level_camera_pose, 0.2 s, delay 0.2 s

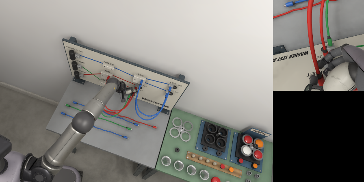R 133 1222 586, 94 31 15, -33 93 16, 8, tips 15 24 90, 15 54 91, 5 37 62, -8 34 55. Base. Camera 1443, 10 89 44, 99 -11 0
R533806396594531515467593516008t500500500i500500500m500500500r500500500 B500500500

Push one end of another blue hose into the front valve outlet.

R531805397594531515467593517013t500497500i500504500
